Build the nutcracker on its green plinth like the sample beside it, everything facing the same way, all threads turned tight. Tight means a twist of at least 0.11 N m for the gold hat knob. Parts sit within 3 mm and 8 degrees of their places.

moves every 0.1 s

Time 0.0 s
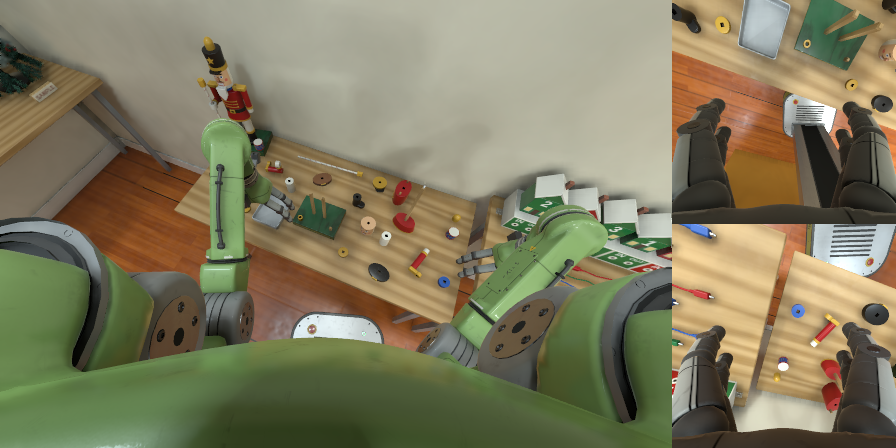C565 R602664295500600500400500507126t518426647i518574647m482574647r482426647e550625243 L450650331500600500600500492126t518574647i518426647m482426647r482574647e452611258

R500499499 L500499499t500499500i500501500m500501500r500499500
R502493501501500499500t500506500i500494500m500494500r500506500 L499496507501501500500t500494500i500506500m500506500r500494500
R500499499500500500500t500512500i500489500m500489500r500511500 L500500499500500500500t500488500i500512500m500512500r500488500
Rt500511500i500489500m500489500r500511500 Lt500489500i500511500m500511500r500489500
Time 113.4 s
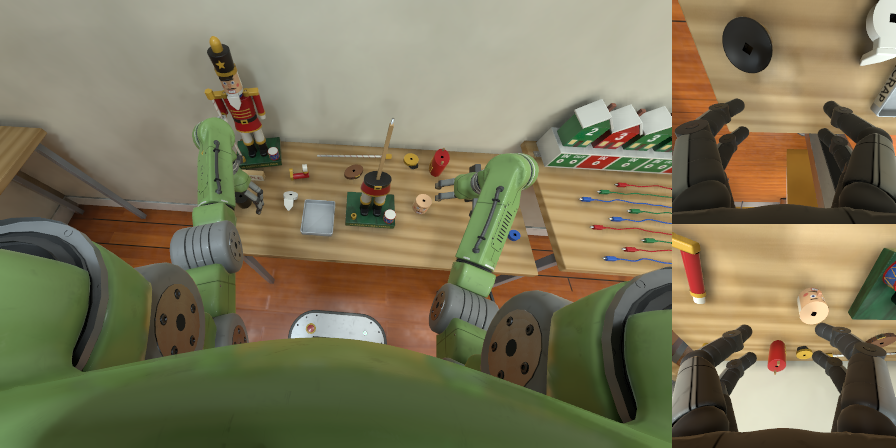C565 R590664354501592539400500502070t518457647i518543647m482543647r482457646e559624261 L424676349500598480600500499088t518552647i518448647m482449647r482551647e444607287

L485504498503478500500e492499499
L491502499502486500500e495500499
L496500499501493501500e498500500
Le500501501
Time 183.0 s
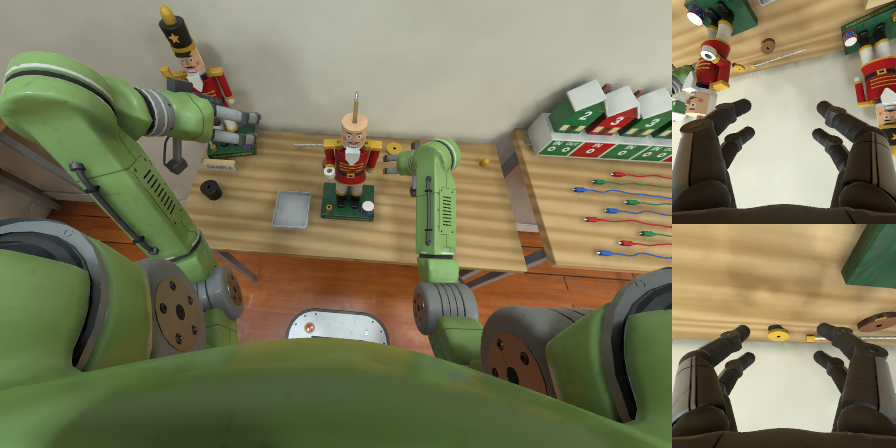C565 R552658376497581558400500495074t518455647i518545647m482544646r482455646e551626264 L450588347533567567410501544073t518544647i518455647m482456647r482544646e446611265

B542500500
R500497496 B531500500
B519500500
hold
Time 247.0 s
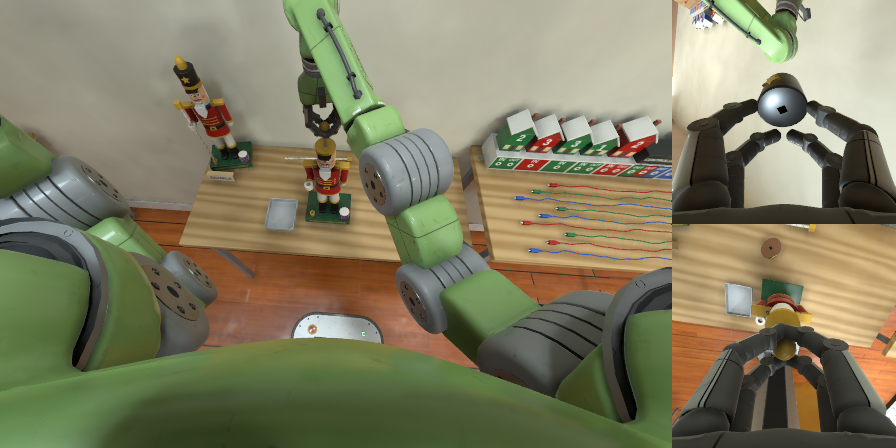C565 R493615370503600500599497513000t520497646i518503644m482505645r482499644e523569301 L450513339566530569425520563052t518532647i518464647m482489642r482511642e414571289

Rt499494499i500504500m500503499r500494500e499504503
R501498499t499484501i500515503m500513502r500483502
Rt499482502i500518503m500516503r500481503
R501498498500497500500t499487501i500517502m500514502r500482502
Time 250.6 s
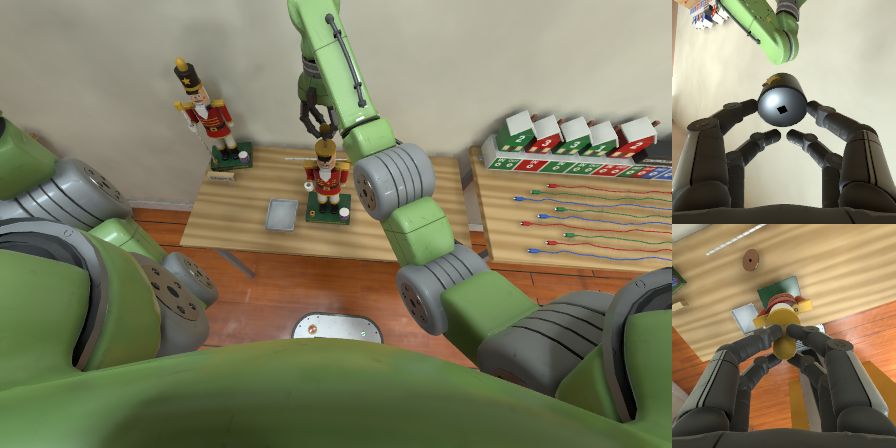C565 R493616370503600499593497464001t518492647i518510647m482509647r482491647e522580305 L450514339566530569425520563052t518532647i518464647m482489642r482511642e414572289

Rt500504500i500495500m500495500r500505500
R502499499500504500500t500503499i500496498m500495498r500504498
R502499499500523500500t500508495i500487493m500487493r500513493
R502500498500544500500t500514492i500479488m500479488r500521488
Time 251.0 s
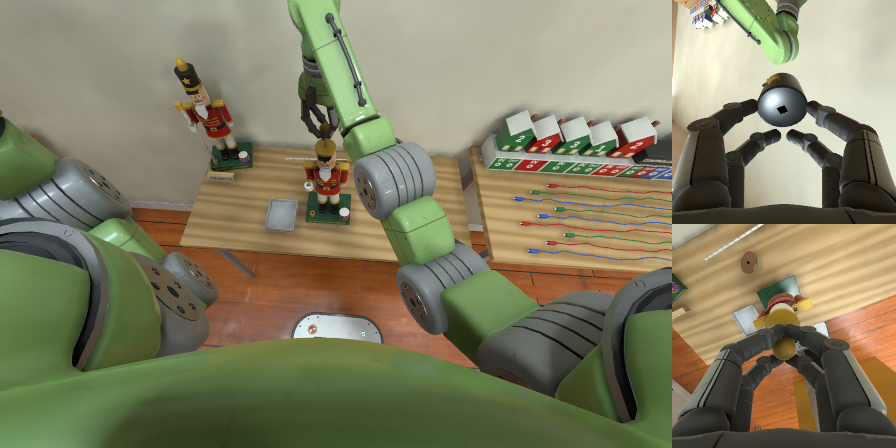C565 R493616370503600498588496452000t519494647i518507646m482506646r482494646e522579305 L450514339566530569425520563052t518532647i518464647m482489642r482511642e414572289

R501499498501555500500t500517491i500476487m500475486r500525486
R501498498501558500500i500480489m500479488r500521488
R501499498500558500500e502493501
R502499499500558500500e502499503
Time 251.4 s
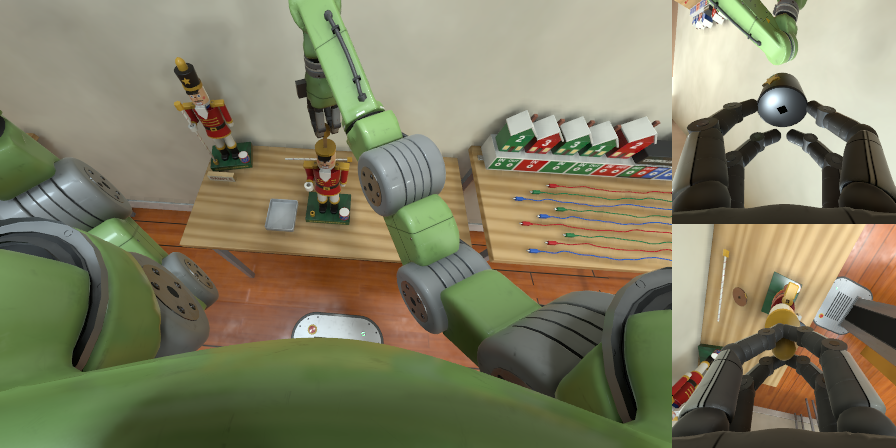C565 R493616370501600497525497403000t519496646i518503644m482504646r482498644e523574304 L450514339566530569425520563052t518532647i518464647m482489642r482511642e414572289

R502499499500557500500m500478487e502502502
R501499498500558500500e502501501
R501499498500558500500e502502500
R502499498500558500500e502503500
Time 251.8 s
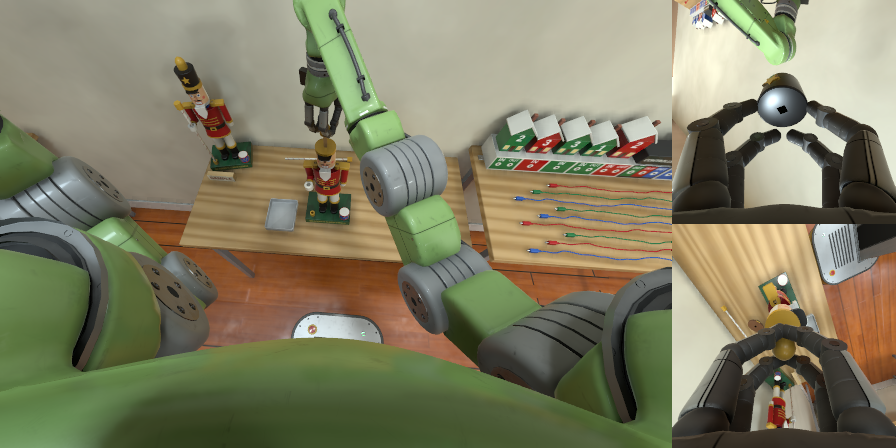C565 R493616370499600497445497417000t519496646i518503644m482504646r482498644e524575303 L450514339566530569425520563052t518532647i518464647m482489642r482511642e414571289

R502499498500558500500
R502499498500558500500e501499497
R501499498500558500500e500501497
R501499498500558500500e500503498
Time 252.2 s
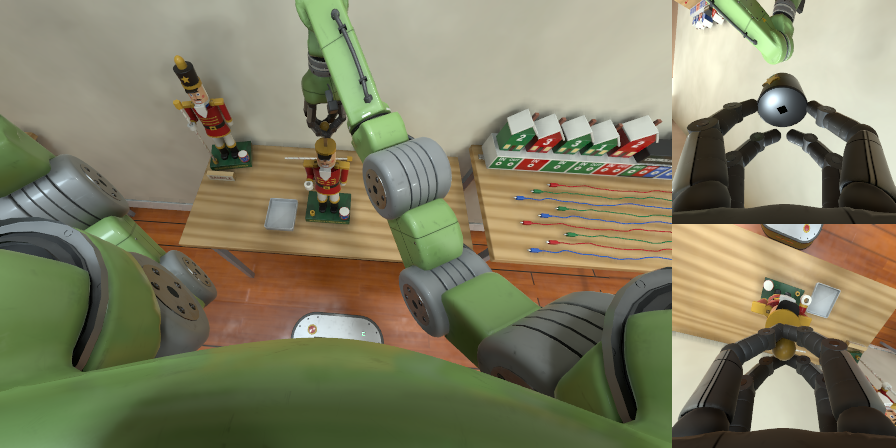C565 R493615370497600499401497485000t519496646i518503644m482504646r482498644e525574302 L450513339566530569425520563052t518532647i518464647m482489642r482511642e414570290

R501499498500558500500e499502498
R501499498500557500500e499501498
R501499498500558500500e499501499
R501499498500558500500e498501499
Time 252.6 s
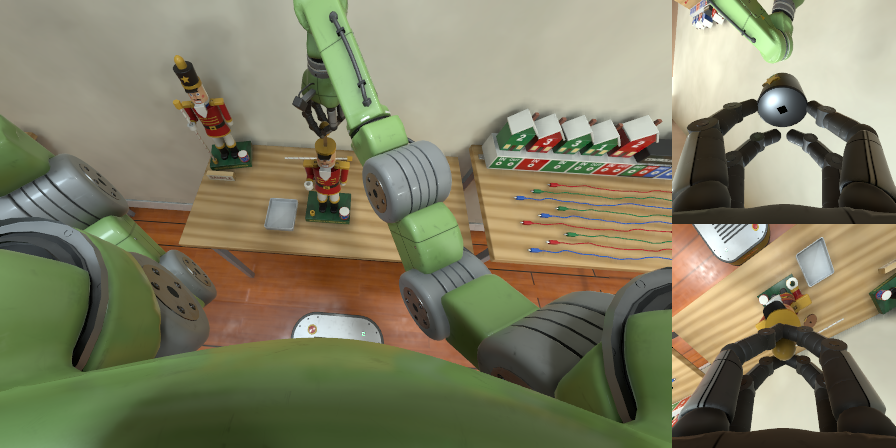C565 R493615370498600502416497554000t519496646i518503644m482504646r482498644e525575301 L450513339566530569425520563052t518532647i518464647m482489642r482511642e414570289

R501499498500558500500e498501500
R501499498500554500500e498500500
R501499498500535500500
R501499498500514500500
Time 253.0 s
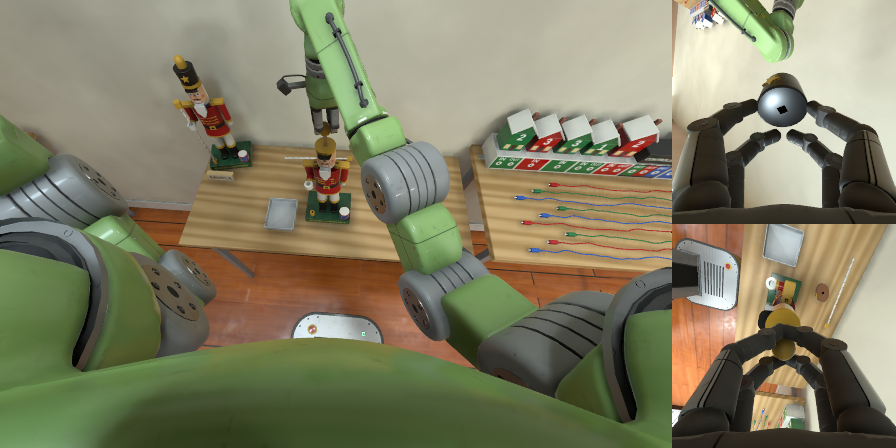C565 R493615370500600503482497598000t519496646i518503644m482504646r482498644e524574301 L450513339566530569425520563052t518532647i518464647m482489642r482511642e414570290

Rt499513493i500484491m500481489r500517491
Rt499511495i500487494m500484492r500513494
R501499499501503501500
R501499499501523500500r500514493e499502502
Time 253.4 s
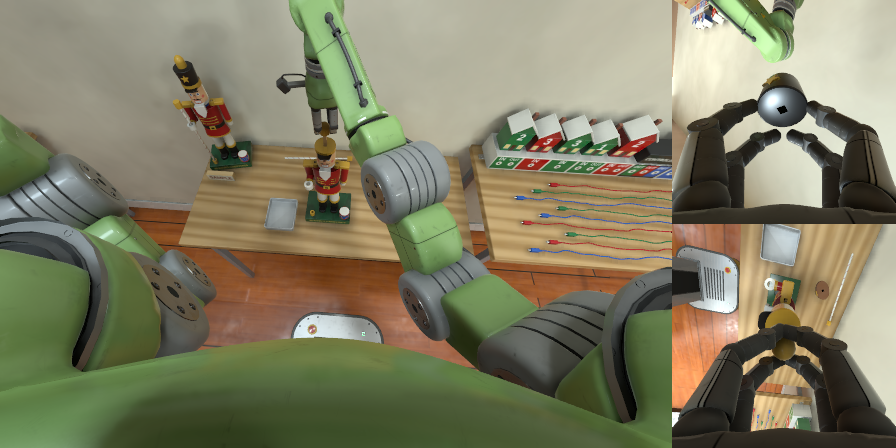C565 R493615370500600503486497599000t519496646i518503645m482504646r482497645e524574301 L450513339566530569425520563052t518532647i518464647m482489642r482511642e414570290

R501499498500544500500
R501499498500556500500t499512494i500485492m500483491r500515492
R501499499500558500500t499513493i500483491m500481489r500517491
R501499499500558500500t499515492i500480489m500478488r500519489
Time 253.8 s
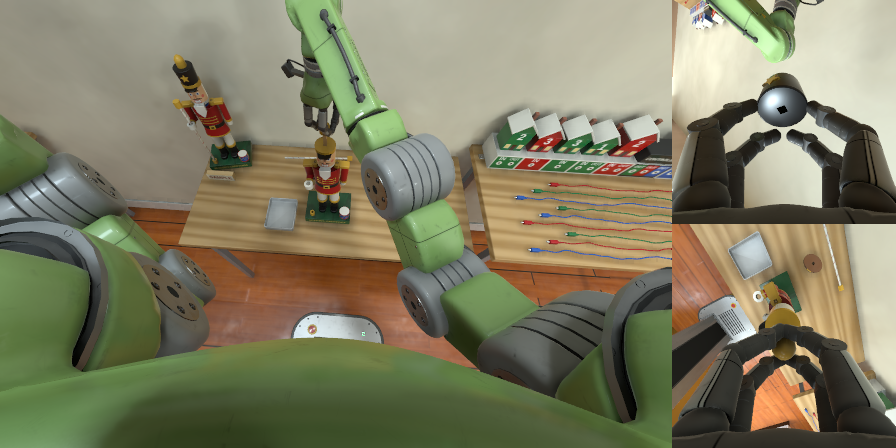C565 R493614370502600502554497584000t519496646i518503645m482504646r482498645e524570300 L450512339566530569425520563052t518532647i518464647m482489642r482511642e414570290

R501499498500558500500t499516491i500479488m500477487r500520488
R501499498501558500500
R501500499501554500500
R501499498500535500500m500477486
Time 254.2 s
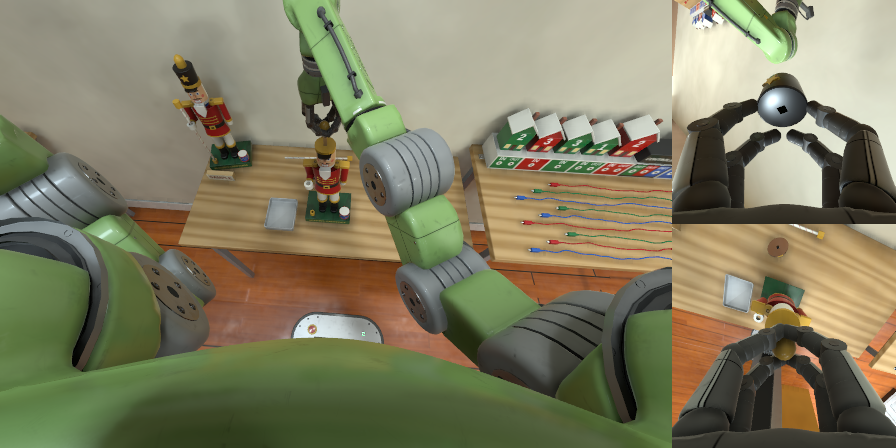C565 R493614370503600501598497518000t519496646i518503645m482504646r482498645e523569301 L450512339566530569425520563052t518532647i518464647m482489642r482511642e414570290

R501499498
Rt499513493i500483491m500480489r500517491
Rt499511494i500486493m500483491r500514493
Rm500484491r500513493
Rt499503497i500494497m500492495r500505497
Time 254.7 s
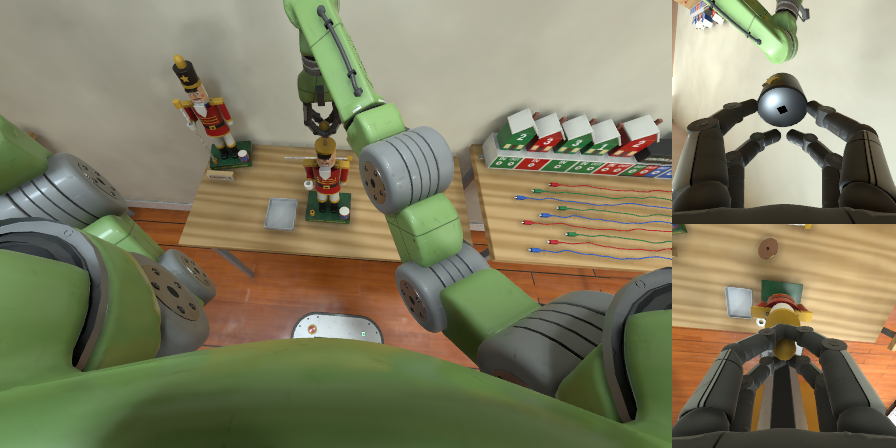C565 R493614370503600500600497506000t519496646i518503645m482504646r482498645e523569302 L450512339566530569425520563052t518532647i518464647m482489642r482511642e414570290

Rt499489500i500510500m500509499r500489501
R502498498t499483501i500521502m500520501r500478502
Rt500479501i500524502m500523501r500476502
Ri500518501m500516501
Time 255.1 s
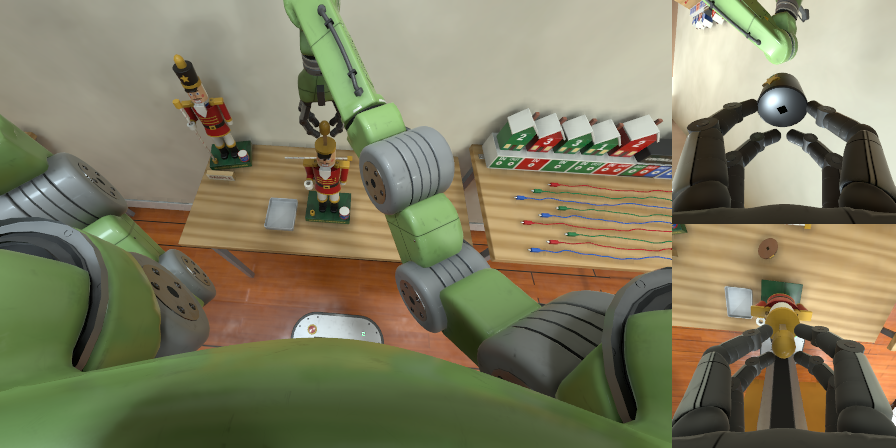C565 R493614370503600500600497506028t519478646i518522646m482522646r482478646e523569302 L450512339566530569425520563052t518532647i518464647m482489642r482511642e414570290

R501500499500497500500t500494500i500507500m500507500r500493500
R501500499500478500500i500501500m500501500r500499500
R501500498500458500500
R501500498500448501500
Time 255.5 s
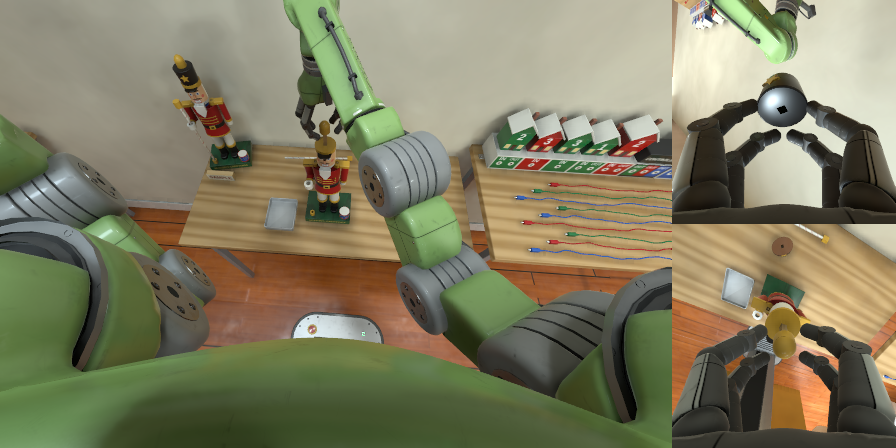C565 R493614370503600501589497545035t518474646i518526646m482526646r482474646e523571302 L450513339566530569425520563052t518532647i518464647m482489642r482511642e414570290

R501500498500445501500
R502499498500445500500
R502499498500445500500
R501499499500445500500
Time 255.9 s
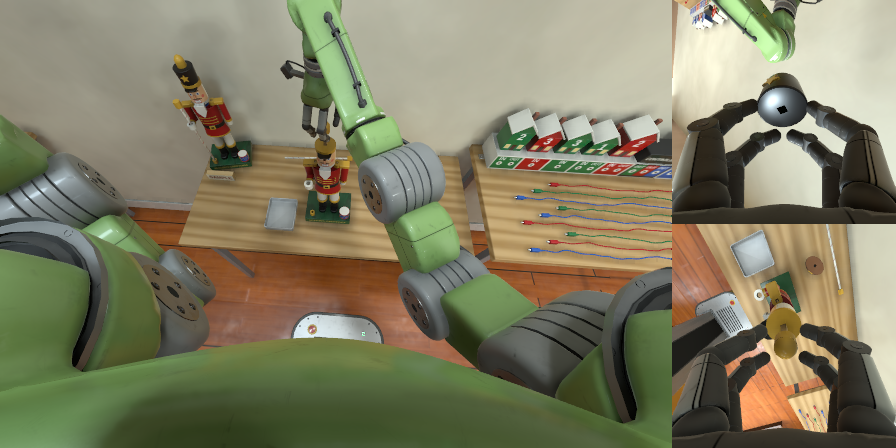C565 R493614370501600503531497595035t518474646i518526646m482526646r482475646e523576302 L450512339566530569425520563052t518532647i518464647m482489642r482511642e414570290

R501500499500445500500e501504500
R502500498500445500500
R502499498500445500500e502501501
R501499498500445500500
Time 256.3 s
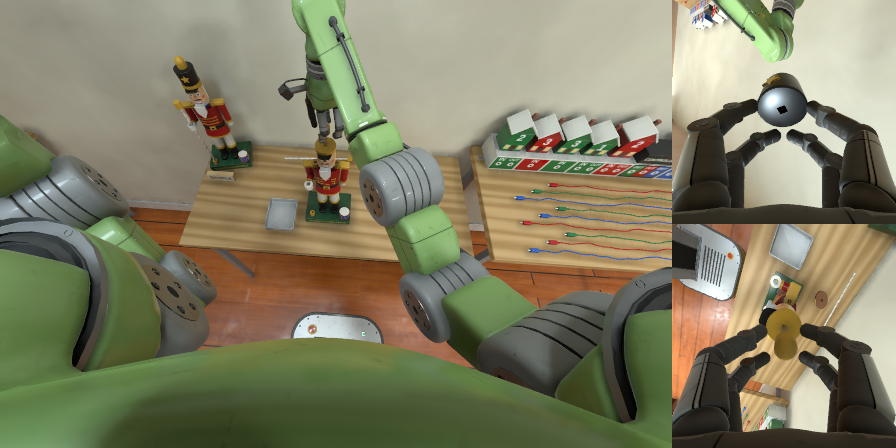C565 R493615370499600503454497588035t518474646i518526646m482526646r482475646e524579302 L450513339566530569425520563052t518532647i518464647m482489642r482511642e414571290

R501499499500445500500e501498504
R502500502500446500500e501497506
R503499504500446500500e501496508
R501499506500445500500e499496510
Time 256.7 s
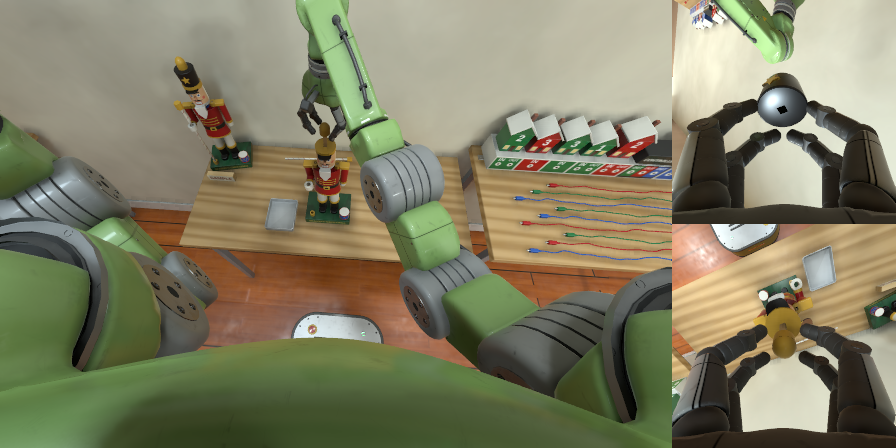C565 R493616371498600501405497530035t518474646i518526646m482526646r482475646e524578303 L450514339566530569425520563052t518532647i518464647m482489642r482511642e414571290

R499499506500444500500e498494511
R496499505500445500500e496494510
R494499503500449501500e495495508
R496499501500467501500e496497506
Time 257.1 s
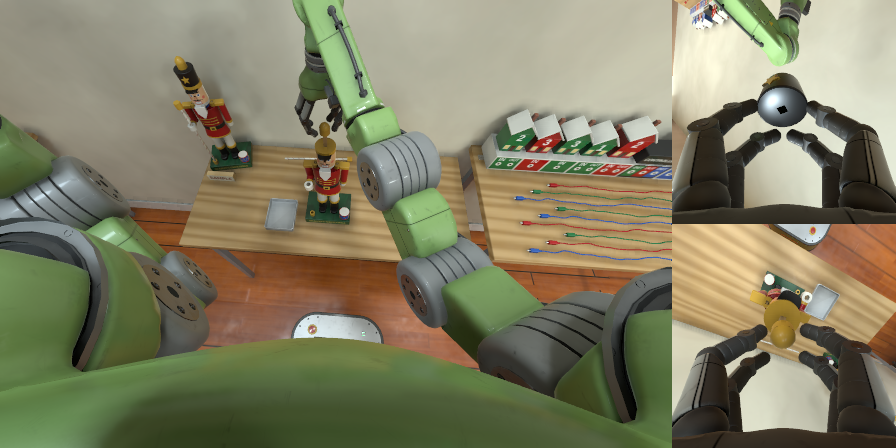C565 R491616374497600498410497457035t518474646i518526646m482526646r482475646e523576307 L450514339566530569425520563052t518532647i518464647m482489642r482511642e414571289

R499499499
R501499498501498500500
hold
hold
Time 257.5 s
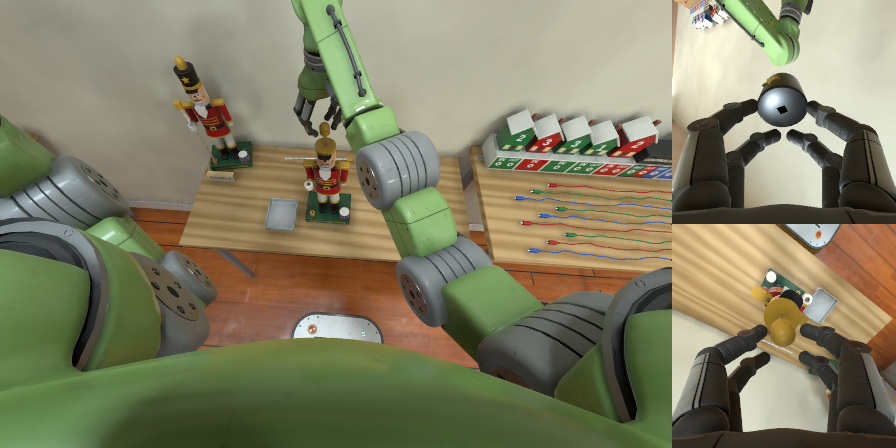C565 R491615374497600499412497452035t518474646i518526646m482526646r482475646e523576307 L450513339566530569425520563052t518532647i518464647m482489642r482511642e414571289

R501499499
R501498500t500502500i500498500m500498500r500502500
Rt500508500i500493500m500492500r500508500
Rt500503500i500498500m500498500r500501500
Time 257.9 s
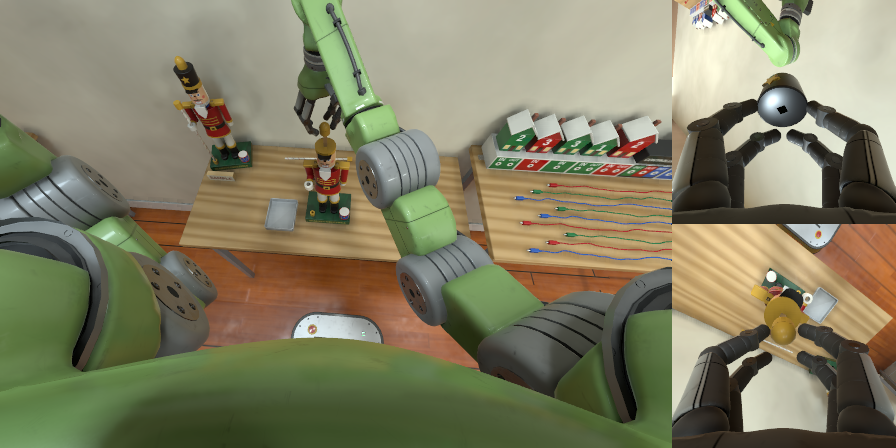C565 R491615374497600499412497453027t518479646i518522646m482522646r482479646e522575307 L450514339566530569425520563052t518532647i518464647m482489642r482511642e414571289

R502499499t500504499i500494499m500494499r500506499
Rt500507498i500488497m500489497r500512497
Rt500509497i500486496m500486496r500514496
R501499498t500508498
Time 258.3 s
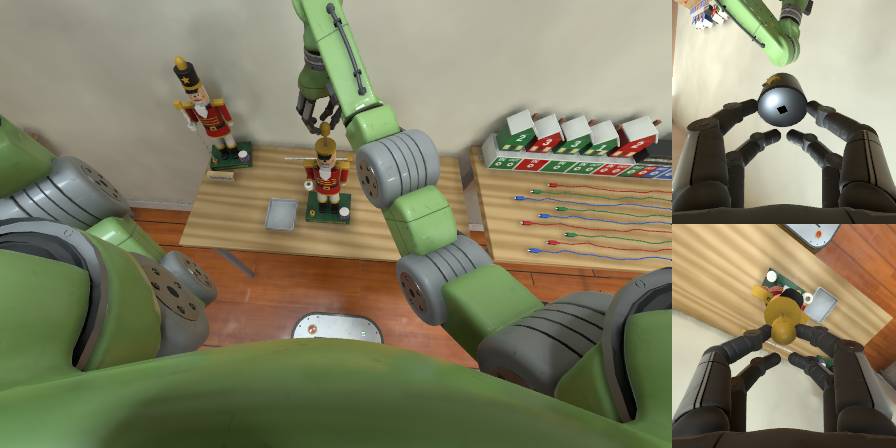C565 R491615374497600499412497453020t518482646i518518646m482510643r482490643e523575307 L450514339566530569425520563052t518532647i518464647m482489642r482511642e414571289

Rt500509497i500488496m500494498r500506498
Rm500497499
hold
Ri500487496
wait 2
R503499499500513500500t500514496i500481493m500492497r500508497
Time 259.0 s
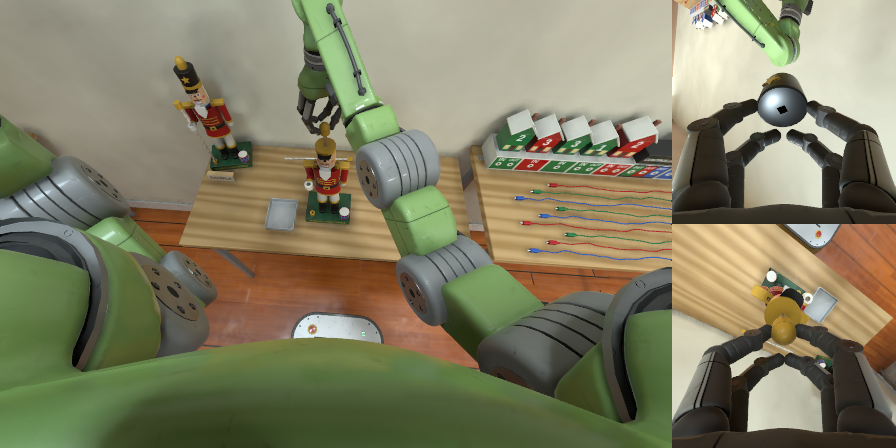C565 R491615374497600499411497454020t518482646i518518646m482507642r482493642e523576307 L450514339566530569425520563052t518532647i518464647m482489642r482511642e414571289

R505499500500527500500t500517493i500475489m500487494r500513494
R507499499500533500500t500518493
R507499499500533500500t500519493i500474489m500487494r500513494
R507499498500533500500t500518493m500488494r500512494e503498498
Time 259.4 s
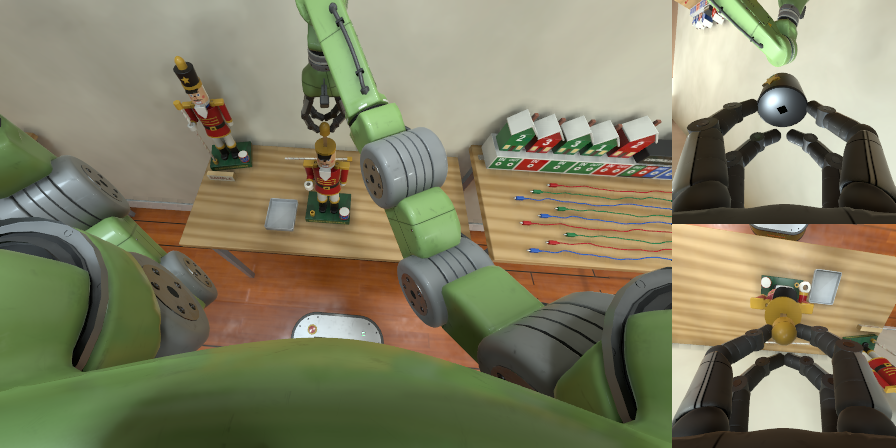C565 R493615375497600500400497499019t518483646i518518646m482506642r482495642e524573306 L450514339566530569425520563052t518532647i518464647m482489642r482511642e414571289

R506499498500533500500t500517493i500475490m500489495r500511495e502502498
R506499497500533500500t500515494i500477491m500491496r500510496e502502498
R506499497500533500500t500514495i500479492m500492497r500508497e502502497
R506500496500533500500t500513495i500480492m500493497r500507497e502502497
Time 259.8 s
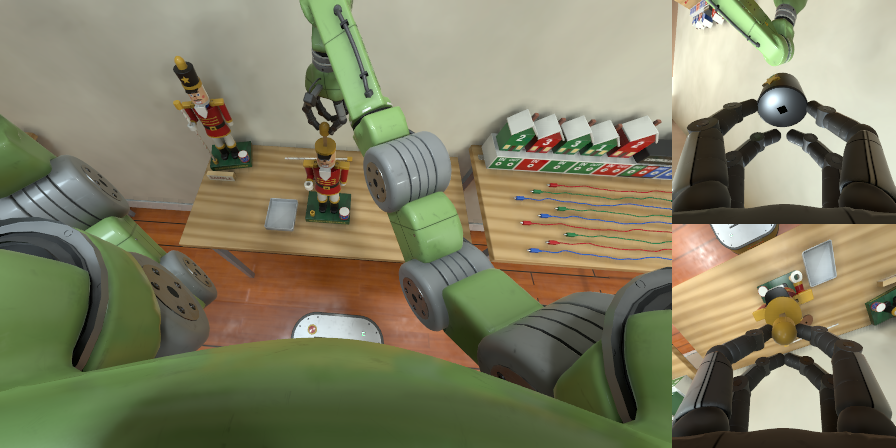C565 R495615374498600501411497545019t518483647i518518646m482506643r482494643e525574305 L450513339566530569425520563052t518532647i518464647m482489642r482511642e414571289

R505499495500533500500t500512495i500481493m500495497r500505497e502504497
R505500495500533500500t500511496i500483494m500496498r500504498e502503497
R504500495500533500500i500484494m500497499r500503499e502502497
R504500494500533500500t500510496e501502497
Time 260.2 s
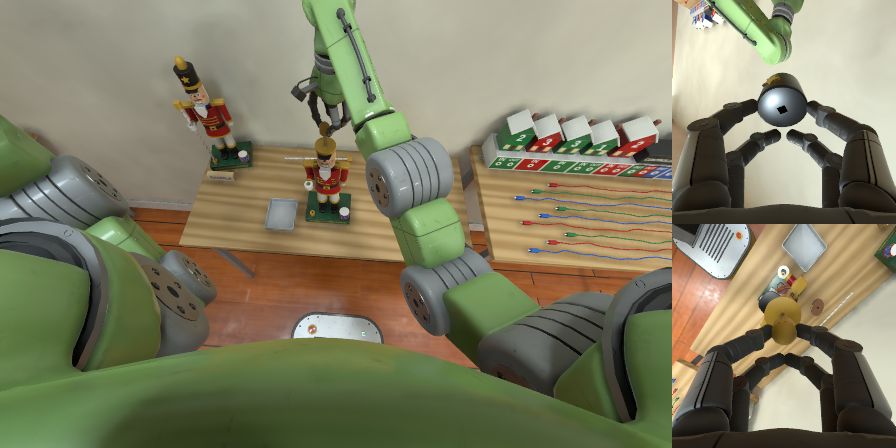C565 R496615373499600502442497581019t518483647i518518646m482507643r482494643e526575303 L450513339566530569425520563052t518532647i518464647m482489642r482511642e414571290

R503499494500533500500e501502496
R503500494500533500500e501502497
R503500493500533500500e500502497
R502499493500533500500i500485495m500497499r500503499e500502497
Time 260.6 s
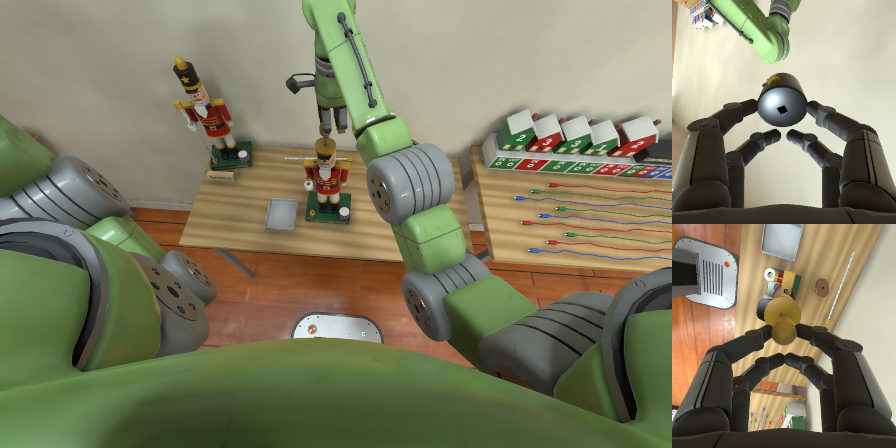C565 R497615371500600503486497599019t518482647i518518646m482507643r482494643e526576301 L450513339566530569425520563052t518532647i518464647m482489642r482511642e414571290

R501499493500534500500e499502497
R500500494500534500500e499500497
R500500494500533500500e499500498
R500500494500533500500e499500499
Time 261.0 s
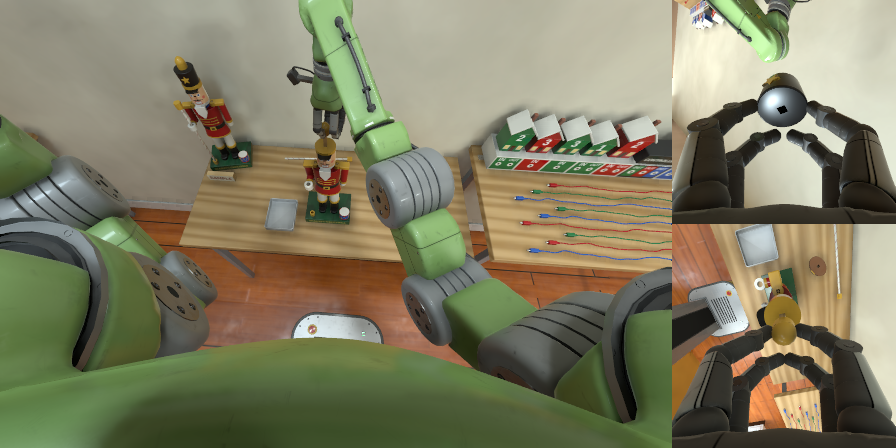C565 R497615369501600503533497594021t517482647i518519647m482507643r482494643e526576300 L450514339566530569425520563052t518532647i518464647m482489642r482511642e414571290

R499500494500531500500e499500499
R499499496500520500500i499484494r500503498
R500499498500508500500t501507498i499488496m500499500r500501500
Rt501504499i499493498m500503501r500496501
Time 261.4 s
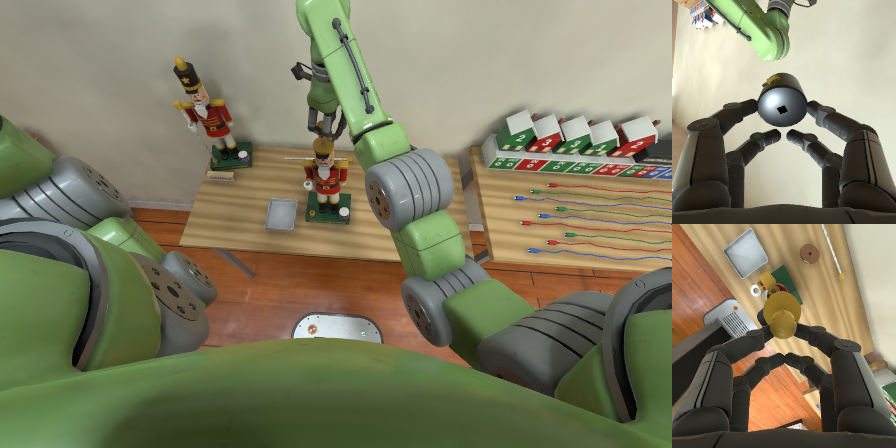C565 R496615368502600502555497584017t518483646i518517646m482508644r482493644e526576299 L450514339566530569425520563052t518532647i518464647m482489642r482511642e414571290

Rt501505499i499492497m500502501r500498501
Rt500506498i499491497m500501500r500499500
Rt500507497i499490496m500499499r500502499
Rt500506498i499492497m500500499r500500499
Rt500503499i499495498m500504501r500496501
Ri499494498
Rt500504499i499493498m500502501r500498501
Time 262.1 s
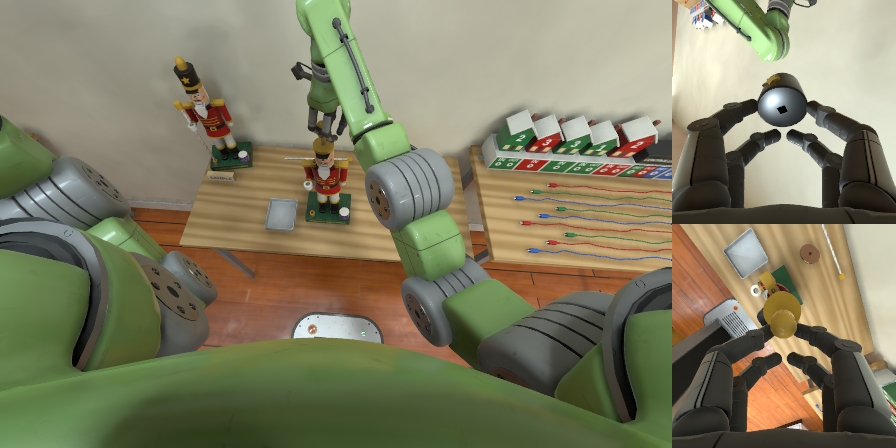C565 R497615368502600502554497584018t518483646i518517646m482511644r482489644e526576299 L450514339566530569425520563052t518532647i518464647m482489642r482511642e414571290

Ri499492497m500499500r500501500
Rt500506498i499491497m500497499r500503499
R500500498501506500500i499491497
R499500497501515500500i499491497e499501500
R499499496500522500500t501505498i499492497
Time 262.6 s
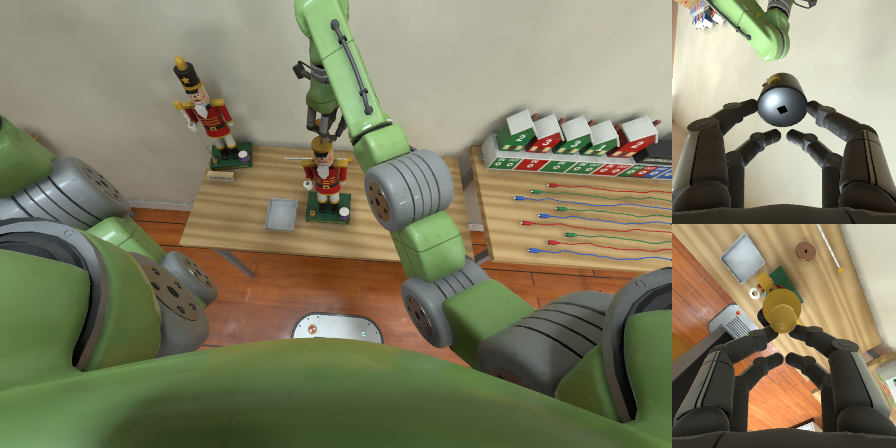C565 R496616367502600502565497576007t518488645i518512644m482509643r482491644e525576299 L450514339566530569425520563052t518532647i518464647m482489642r482511642e414571290

R498499496500524500500t500503499i500496499m500499500r500501500e498500501
R498499497500524500500t500502500e498501501 Lt500487497i501520495
R498500497500524500500
R499498497500519501500i500499500
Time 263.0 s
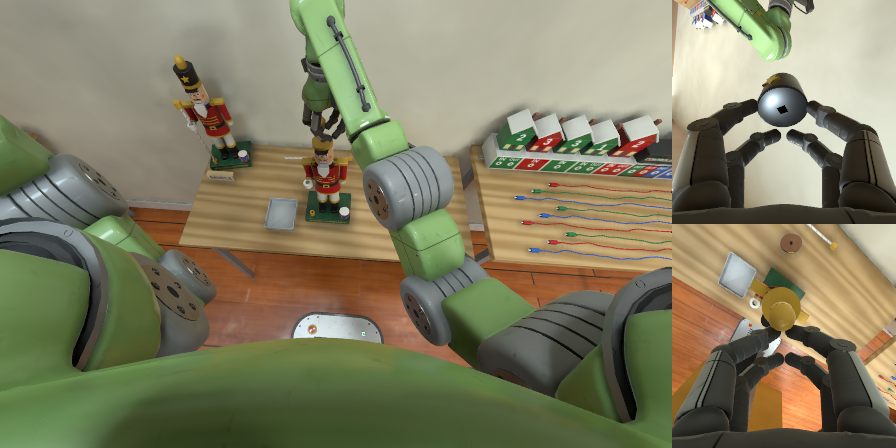C565 R495615367503600501587497549003t518490645i518509644m482508643r482492644e525574299 L450513339566530569425520563051t518532647i518464646m482489642r482511642e414570290

Rm500501501r500499501
R501499498500502500500t500499501i500501501m500502502r500498502
Rt500498501i500502501m500503502r500497502
Rt500498501i500502501m500503501r500497501
R501499499t500497501i500503501m500503501r500496501
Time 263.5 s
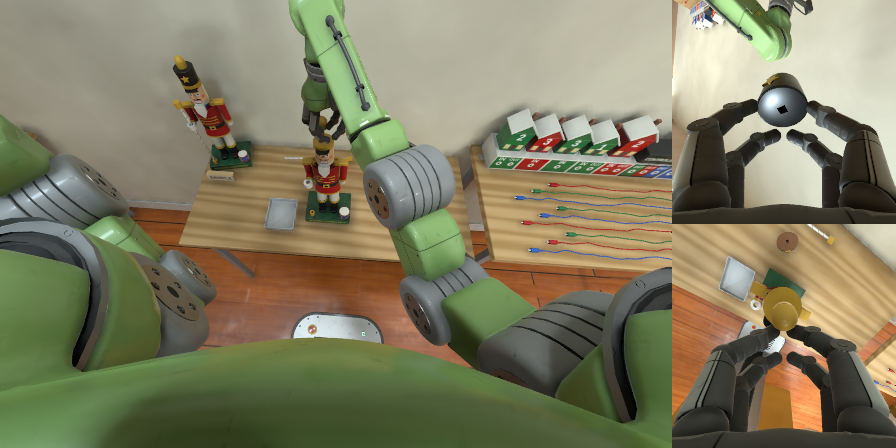C565 R495615366503600501589497545006t518488646i518511645m482511645r482489646e525573298 L450513339566530569425520563051t518532647i518464646m482489642r482511642e414570290

Rt500492501i500508501m500509501r500491501
R501498499t500487501i500514501m500514501r500486501
Rt500487500i500514501m500514501r500486501
Ri500512501m500510500r500490500
